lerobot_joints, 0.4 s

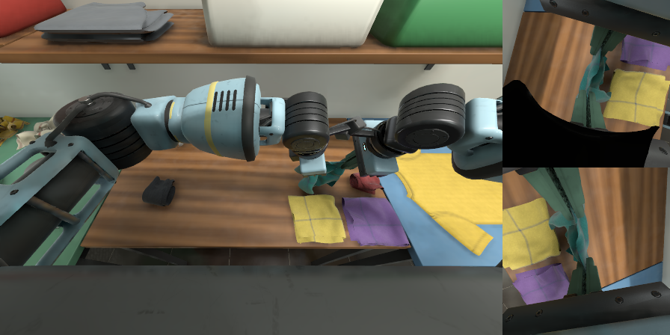R joints 119 62 -89 129 74 -82 -22, 464 -253 917, 31 3 -95, 95 -1 31, 3. L joints 114 1 -88 95 66 -70 4, 467 -168 918, 29 -40 -87, -95 -1 -31, 3. Torso joints 381. Base. Head 0 54. Camera 197 0 1273, 58 0 -81, 0 -100 0
{"right_j1.pos": 118.8, "right_j2.pos": 61.7, "right_j3.pos": -89.3, "right_j4.pos": 129.0, "right_j5.pos": 74.3, "right_j6.pos": -81.8, "right_j7.pos": -21.6, "right_grip.pos": 3, "left_j1.pos": 114.4, "left_j2.pos": 0.5, "left_j3.pos": -87.7, "left_j4.pos": 95.2, "left_j5.pos": 65.8, "left_j6.pos": -70.2, "left_j7.pos": 4.1, "left_grip.pos": 3, "t1.pos": 380.8, "forward.pos": 0.0, "left.pos": 0.0, "turn_left.pos": 0.0, "pan.pos": 0.1, "tilt.pos": 54.4}

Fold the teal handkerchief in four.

{"right_j1.pos": 115.9, "right_j2.pos": 59.0, "right_j3.pos": -90.3, "right_j4.pos": 122.6, "right_j5.pos": 71.5, "right_j6.pos": -78.9, "right_j7.pos": -24.5, "right_grip.pos": 0, "left_j1.pos": 111.9, "left_j2.pos": 0.3, "left_j3.pos": -88.7, "left_j4.pos": 89.2, "left_j5.pos": 65.3, "left_j6.pos": -66.7, "left_j7.pos": -1.2, "left_grip.pos": 0, "t1.pos": 380.8, "forward.pos": -0.2, "left.pos": 0.0, "turn_left.pos": 0.0, "pan.pos": 0.0, "tilt.pos": 54.3}
